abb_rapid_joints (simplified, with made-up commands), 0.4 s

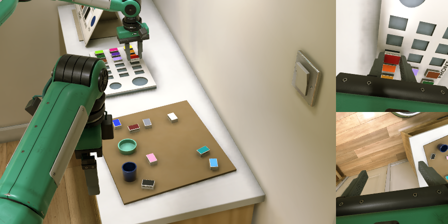R joints 116 56 -86 120 -64 104 -112, 438 -244 328, 0 0 -100, 0 100 0, 110. L joints 102 74 -116 81 96 -75 106, 562 612 49, 0 0 -100, -98 -18 0, 33. Torso joints 533. Camera 505 -909 974, 9 78 -62, 99 -13 -1
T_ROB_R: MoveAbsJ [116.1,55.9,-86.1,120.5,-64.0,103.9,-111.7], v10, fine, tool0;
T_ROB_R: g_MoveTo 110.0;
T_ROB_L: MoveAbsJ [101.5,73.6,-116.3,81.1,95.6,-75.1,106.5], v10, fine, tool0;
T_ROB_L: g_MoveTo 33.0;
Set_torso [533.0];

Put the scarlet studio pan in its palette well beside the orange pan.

T_ROB_L: MoveAbsJ [100.2,73.3,-116.4,80.5,95.7,-73.8,106.2], v30, fine, tool0;
T_ROB_L: g_MoveTo 25.0;
